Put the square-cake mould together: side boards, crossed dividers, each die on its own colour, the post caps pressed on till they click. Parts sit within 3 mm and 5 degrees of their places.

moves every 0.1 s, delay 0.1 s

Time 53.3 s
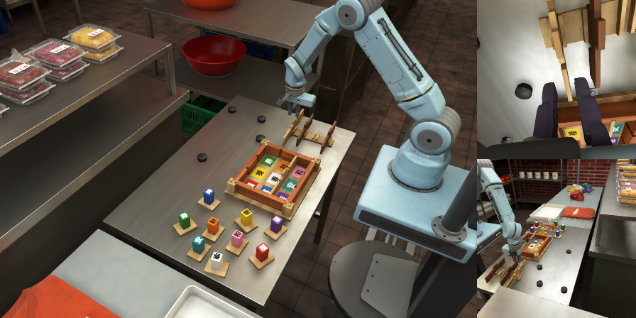C542 R550714558500600500589500455018e577599517

R507521513
R504522508
R502521502
R502517499
R503512499
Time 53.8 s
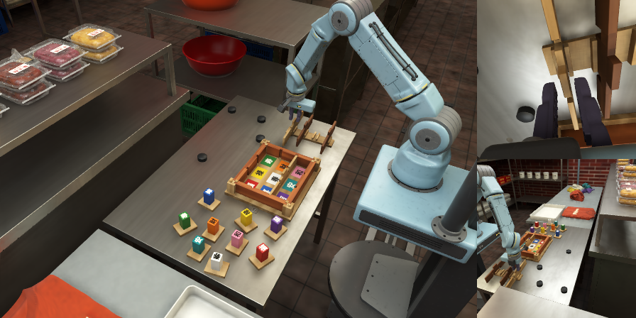C542 R552725562500600500589500455018e575606524

R502505499
hold
hold
R499500500500500500482
hold
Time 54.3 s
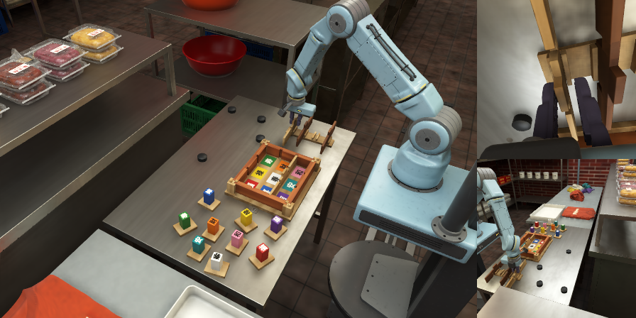C542 R553727562500600500589500454018e574607525

R500500500
hold
hold
hold
hold
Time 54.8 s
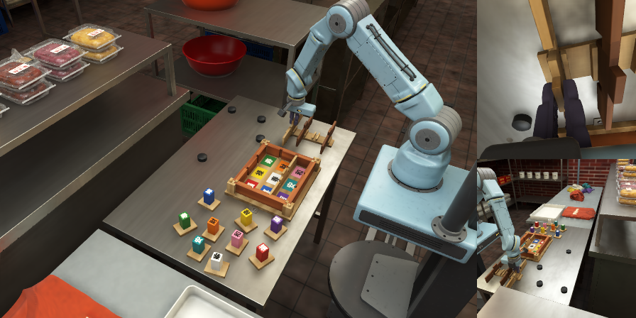C542 R553727562500600500589500455007e574607525

hold
R500489500
R499477498
R495469489
R489468478500501500500
R483476465
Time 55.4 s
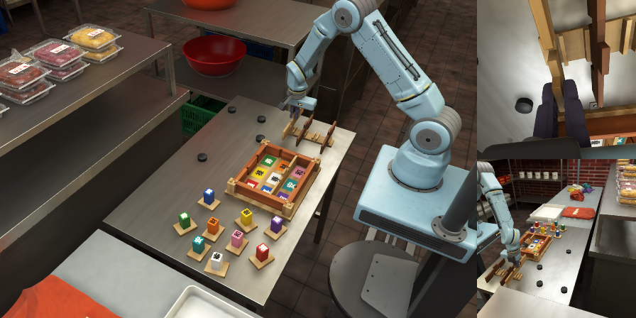C542 R550716557500600500589500454007e576599517

R480485456
R479492453500501500500
R478494453
R477496452500501500500
R477497452
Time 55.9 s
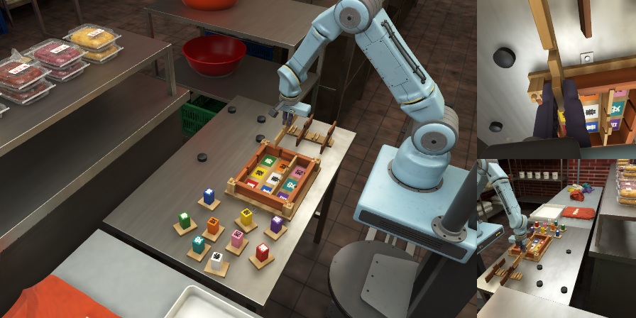C542 R539710532500600500588500453007e572593498

R478498452500501500500
R478500452
R478501454
R479502455500501500500
R481503460
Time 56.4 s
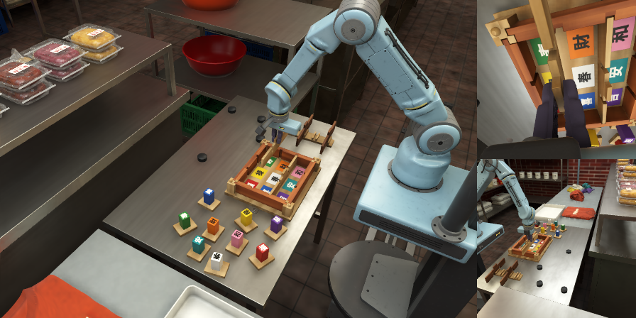C542 R528710506500600500587500451007e567593479

R484504467e494504480
R489505477e495504488
R493505485e496504492
R497503493e498502496
R499501498e500500499
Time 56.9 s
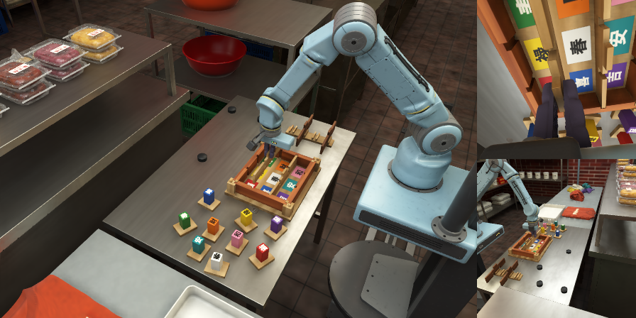C542 R522713494500600500587500451007e564595472

Re500499500
hold
R500500500501500500500
R501502500
R501504500502500499500
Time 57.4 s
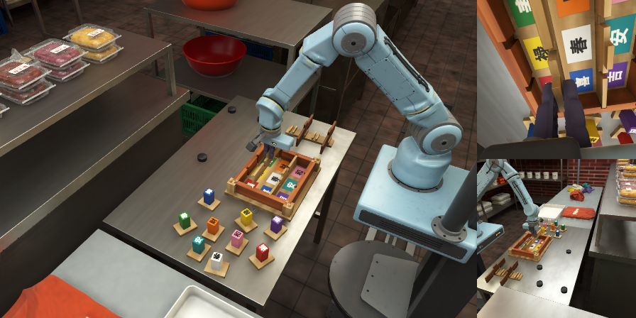C542 R523713494500600501587501451007e564595471

R500505500
R500505499501500499500
R501506500
R500505500
R499503498
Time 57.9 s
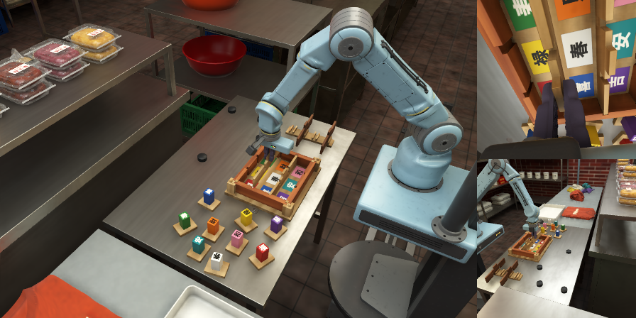C542 R522716494501600502587500451007e562597470

R498502497
hold
R499502500499500501500
R500502501
R501502501498500501500
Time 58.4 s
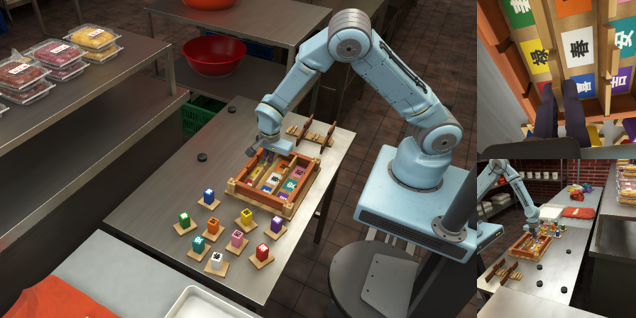C542 R522717493500600502587501451007e561598471

R501501501
hold
hold
hold
R500505500
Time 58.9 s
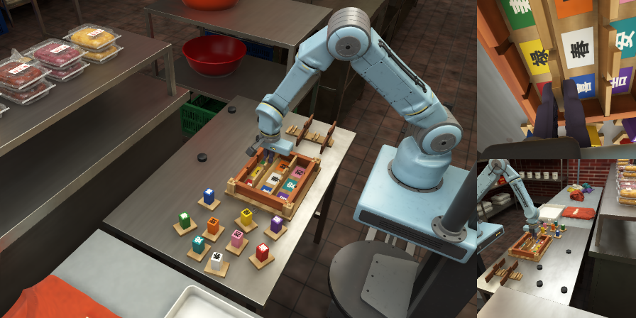C542 R522717494500600500587500451007e561598472

R500510500
R500513500
R501513500
R501513500
R500511500
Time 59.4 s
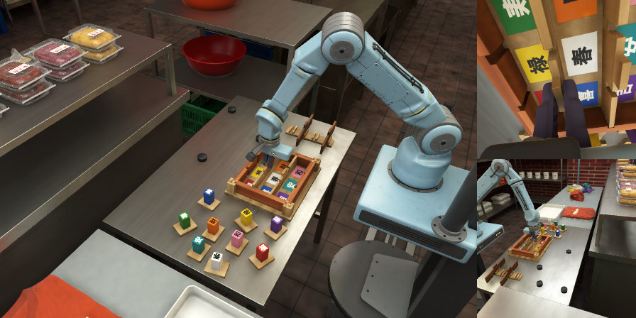C542 R522724494500600500587500451007e558602474

R500507500
R500504500
hold
hold
hold
R500500500500500500511
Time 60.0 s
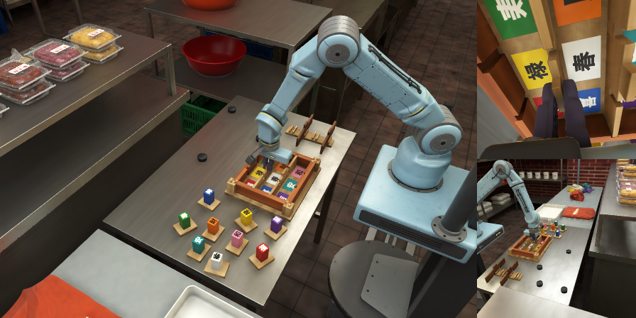C542 R522726494500600500587500451007e557604474

hold
hold
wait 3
R499499501
R499496501
R499487500
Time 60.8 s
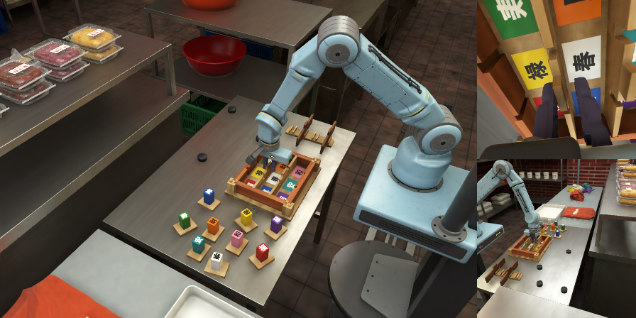C542 R522726494500600500587500451018e557603474

R500476500
R502465503
R506460509
R515470522
R524483535500499500500
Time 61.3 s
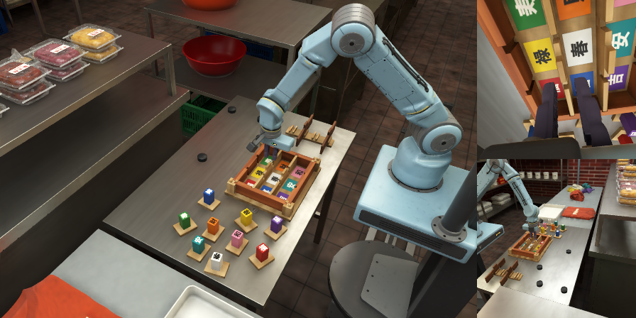C542 R524710497499600500587501451018e567592474

R528493542
R529498542500499500500
R530501542500499500500
R530502543500499500500
R529502543500499499500
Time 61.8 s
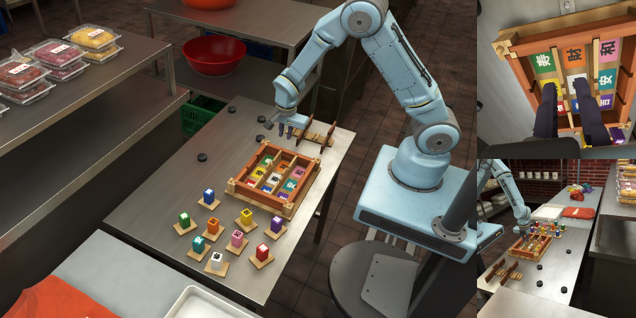C542 R539707520499600500588501452018e574588491

R528504542500499499500
R528505541500499500500
R528506540500499500500
R525507536500499500500
R520507529
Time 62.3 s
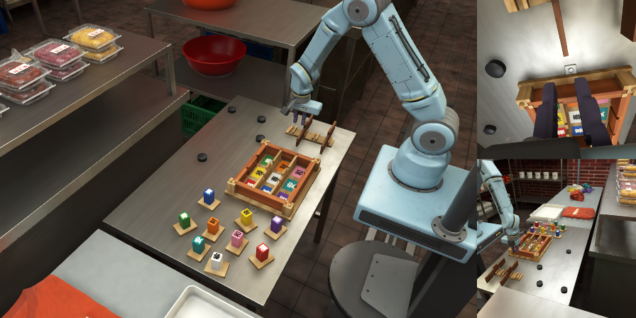C542 R556710545500600500589500455018e580590508

R514506520e508505520
R509506513
R504504507
hold
hold
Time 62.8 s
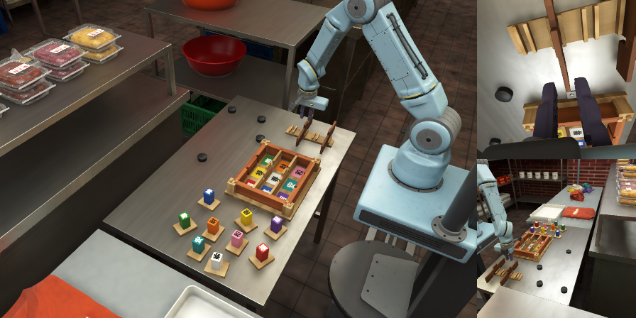C542 R560713551500600500589500455018e582592514

hold
R503505506
R505510512
R507516515
R507520512
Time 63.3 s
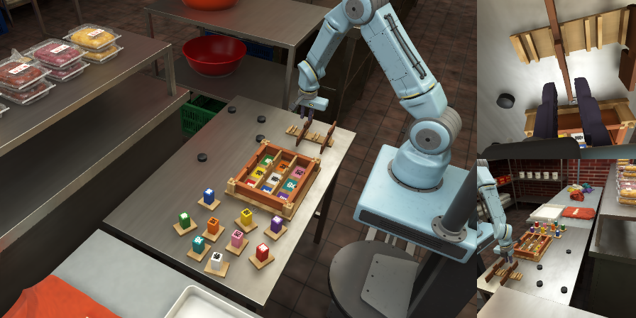C542 R562717555500600500589500455018e582595519

R504523508
R501521502
R501516499
R503511499
R502506499
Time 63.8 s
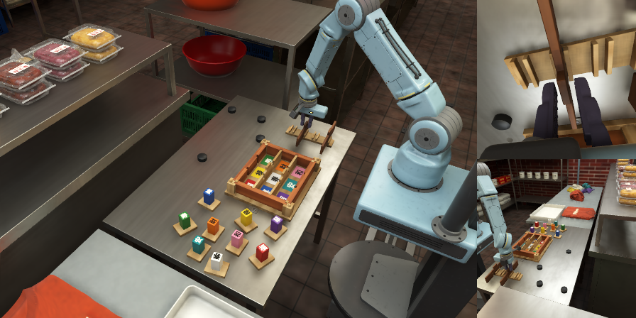C542 R563727557500600500589500455018e580602525

hold
hold
R500500500500500500482
hold
hold
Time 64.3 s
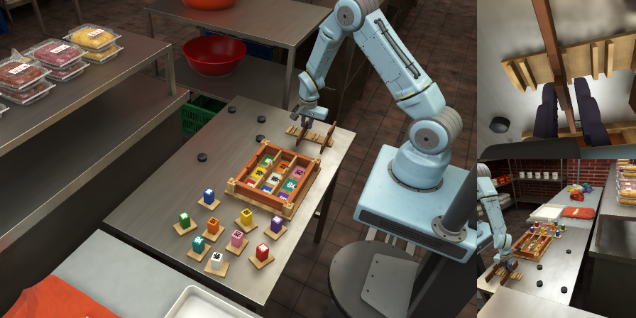C542 R563727557500600500589500455010e580602526

hold
hold
hold
hold
hold
R500488500
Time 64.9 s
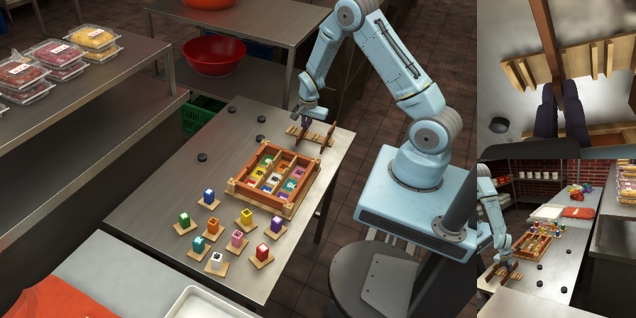C542 R563727557500600500589500455007e580602526

R499475498500499500500
R493468488500491500500
R487469477500482500500
R483477467500476500500
R481487462499472500500
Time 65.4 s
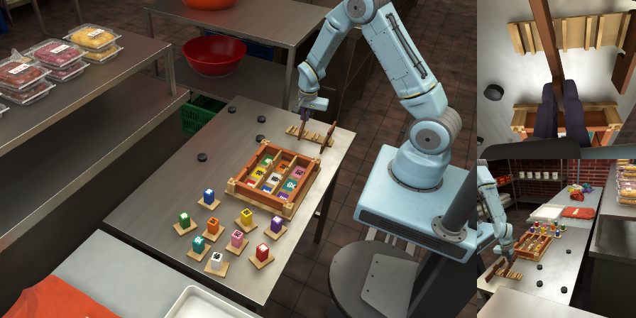C542 R559713548500600501597501477007e583591514

R480494460499470500500
R480495460500470500500
R479497460500471500500
R479498461500471500500
R480499461500471501500
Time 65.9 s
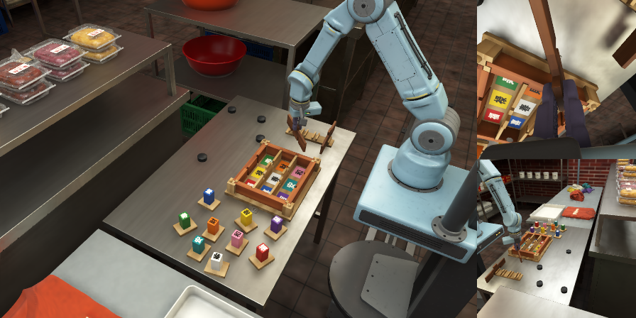C542 R548710526500600500594500533007e580588503

R480499460500470501500
R480501460500470500500
R480502461500471500500
R482503465500474500500
R485504471500478500500
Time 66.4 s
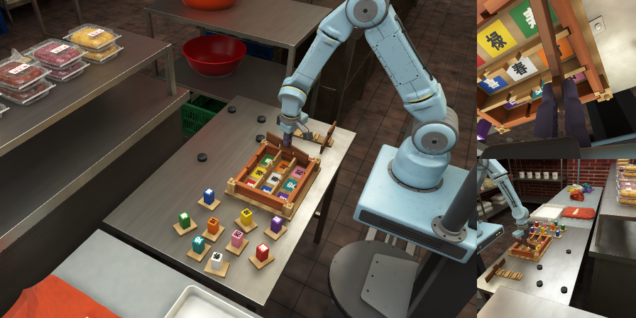C542 R537711503499600500561500580007e575588494

R489505479500484501500
R492505486500490501500
R496503493500495500500
R499501498
hold
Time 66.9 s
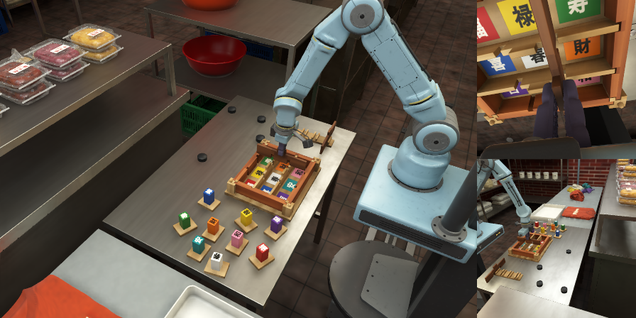C542 R534713497499600500549500587007e572590491

hold
R500502500500500501500
R500504500
R500506500501500501500
R500506500501500502500
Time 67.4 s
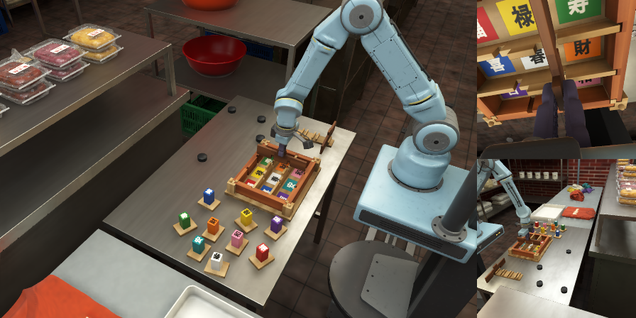C542 R534714498497600501549500587007e571591491

R501505500
R501504500
R502503499
R503502498
R502502499500500499500
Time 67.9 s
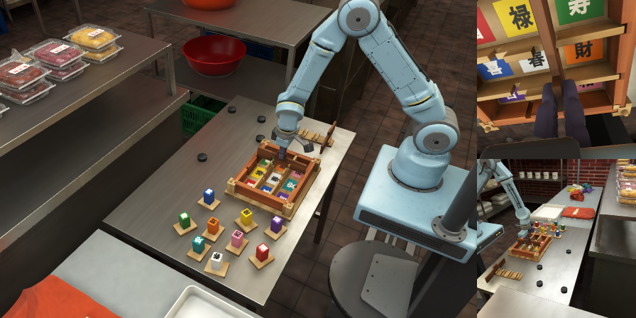C542 R535716497496600501549501587007e570591490

R500502500499500498500
R499502500499500498500
R499502501499500498500
hold
hold
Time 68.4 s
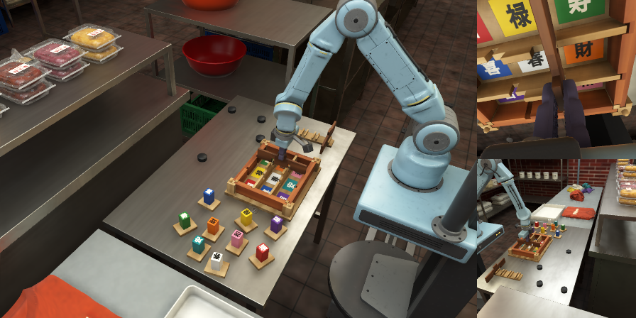C542 R534718497499600500549500587007e569593492

hold
hold
R500501500
R500502500
R499504499
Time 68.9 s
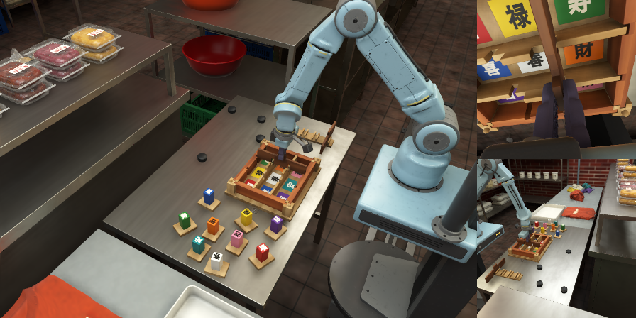C542 R535718497499600500549500587007e569593492

R499505499
R500505500
R500505501
R500505500
R500505500
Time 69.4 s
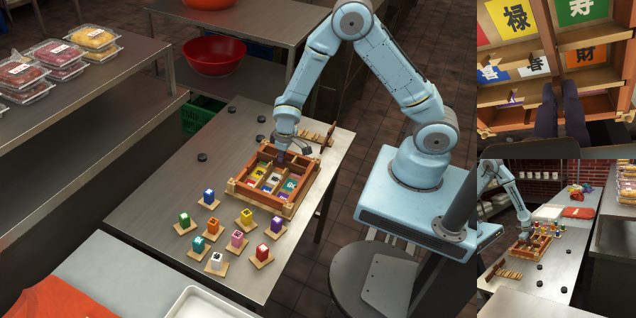C542 R534721497499600500549501587007e567595492

R501505500
R500505500
R500505500
R500505500
R500505500
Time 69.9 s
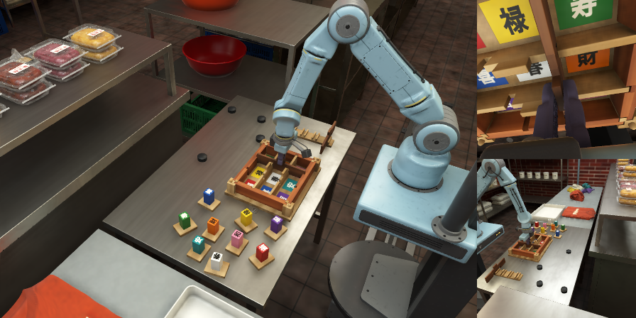C542 R534724497499600500549501587007e565597492

R500505500
R500505500
R500504500
R500504500
hold
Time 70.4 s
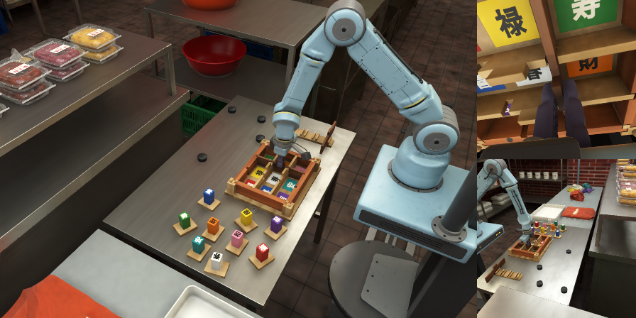C542 R534726497499600500549501587007e563599492

hold
R500501500500500500511
hold
hold
hold
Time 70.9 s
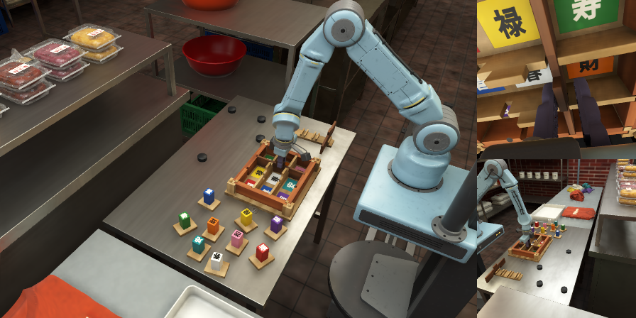C542 R534726497499600500549500587018e563599492

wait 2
R500498499
R499495499
R500487499
R500477500500501500500
R503465503500503500500
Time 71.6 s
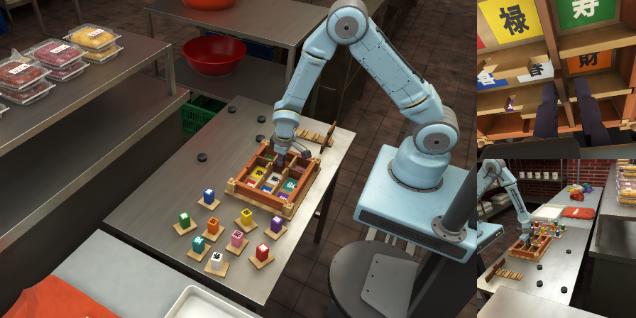C542 R534721497499600500550500587018e567595491

R507460507500506500500
R517469515500515500500
R526484523500524499500
R530494527499528499500
R530497527500528500500
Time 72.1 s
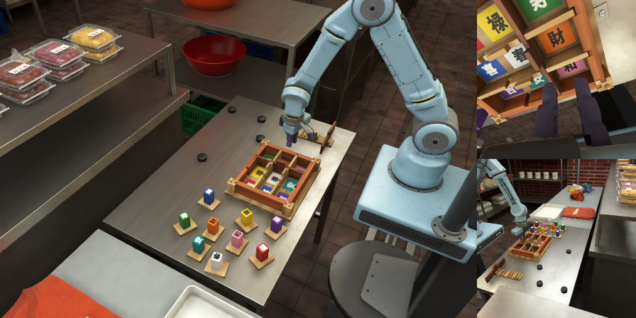C542 R544707506500600500575500566018e580584493

R530499527500528500500
R530501526500528499500
R531502528500528499500
R531502527500528500500
R531503527500527500500
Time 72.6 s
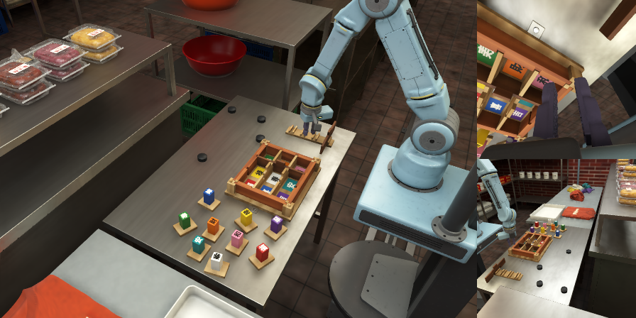C542 R561708521500600499598500519018e587582501

R531504527501528500500
R529505526500527499500
R529505526500527499500
R526506523500524500500
R522506518501519500500
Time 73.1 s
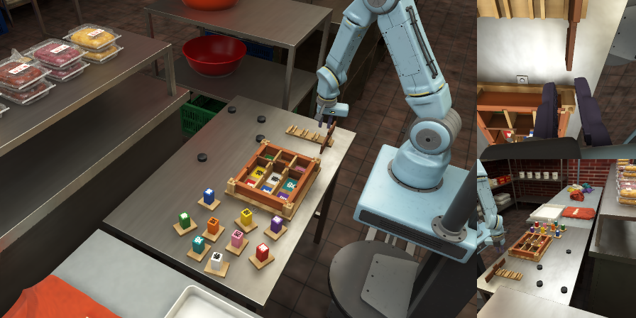C542 R576710536500600500595500469018e592583510

R516506513500514500500
R510506509500509500500
R505504505
R501501501500501499500
hold
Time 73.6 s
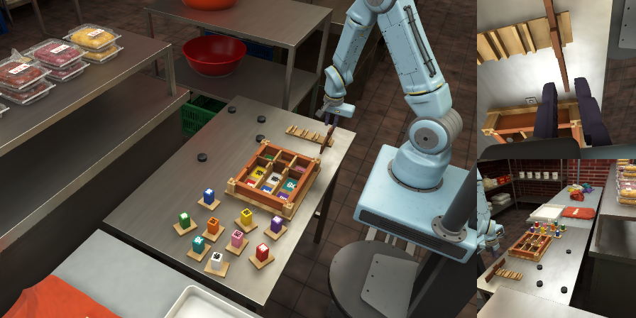C542 R582713540500600500589500455018e593585515

R499500500500500500500
hold
R500501501
R502505506
R505509512
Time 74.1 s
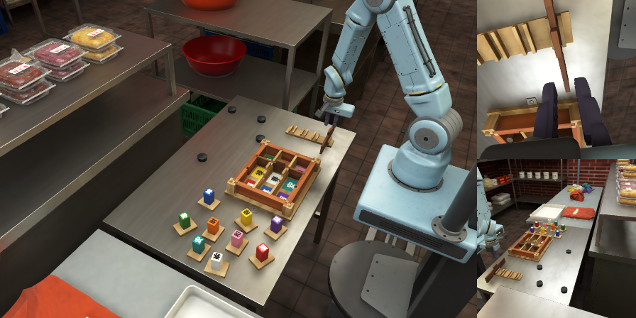C542 R582714541500600500589500455018e593586516

R506516515
R506521514
R504523508500501500500
R502521502
R502517499
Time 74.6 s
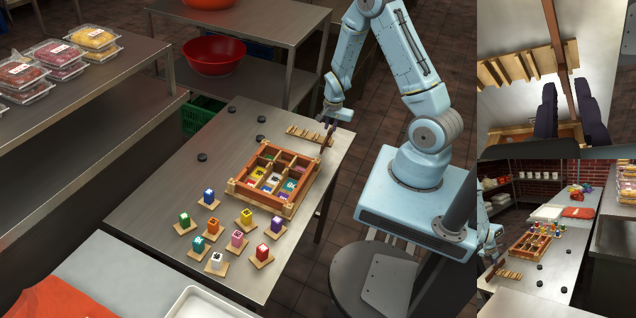C542 R584725547500600500589500454018e592594527

R502512499
hold
R501502499
hold
R500500500500500500482
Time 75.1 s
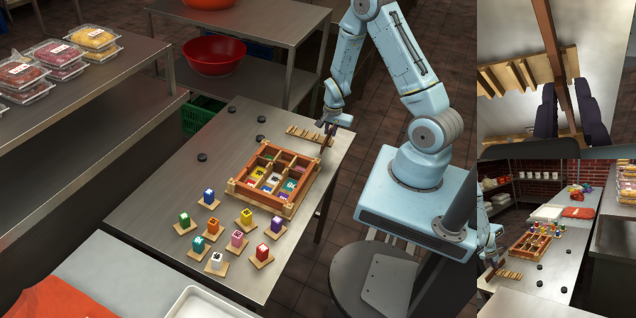C542 R585728546500600500589500454018e592597530

hold
hold
hold
hold
hold
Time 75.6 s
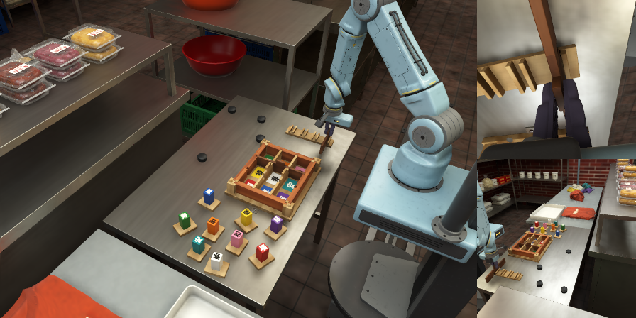C542 R585728546500600500589500454007e592597530

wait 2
R500488500
R498475499500499500500
R491467490500493500500
R481467480500486500500e502475463
R472473471500480500500e497480463
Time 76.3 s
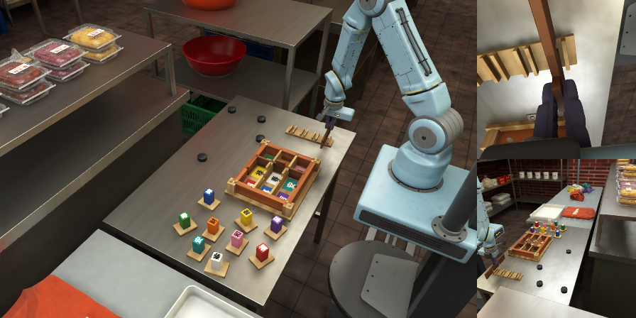C542 R582717543500600500592500461007e593587518

R467481465500476500500
R463487462500474500500
R463490461500473501500
R463492461500473501500
R462493461500473500500
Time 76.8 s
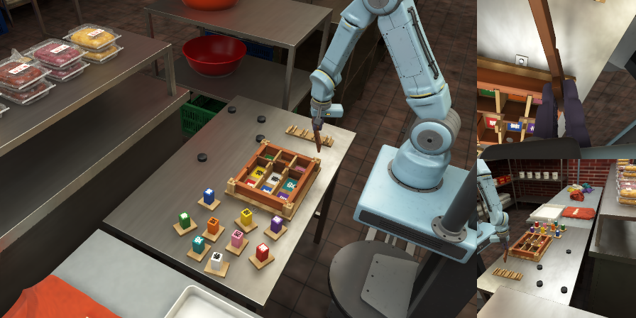C542 R563707523500600500600500507007e587582499

R462494461500473500500
R463496461500473501500
R462498460500473501500
R462500461500473500500
R462503460500472500500
